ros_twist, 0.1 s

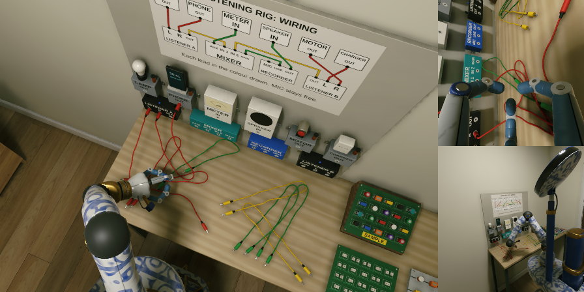R 470 104 99, 63 -60 -50, -25 46 -85, 26, tips 0 -21 133, 18 10 132, -18 10 133. Base. Camera 199 -172 1282, 35 13 -93, 38 -92 1

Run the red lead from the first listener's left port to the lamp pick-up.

twist: {linear: {x: -0.057, y: -0.127, z: -0.017}, angular: {x: 0.46, y: 0.11, z: -1.10}}
gripper: {position: 0.026}
thumb: {thumb_x: 0.000, thumb_y: 0.000, thumb_z: 0.000}
index: {index_x: 0.000, index_y: 0.000, index_z: 0.000}
middle: {middle_x: 0.000, middle_y: 0.000, middle_z: 0.000}
cmd_vel: {linear: {x: 0.000, y: 0.000}, angular: {z: 0.00}}
